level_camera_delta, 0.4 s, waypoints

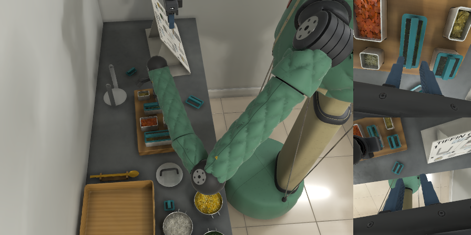R -28 816 1087, 0 100 0, -14 0 99, 30. L -84 1111 920, 0 100 0, -4 0 100, 30. Base. Camera 2017, 0 81 59, 100 1 0

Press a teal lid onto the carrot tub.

R500500500 L624519547500555501504 B500500500
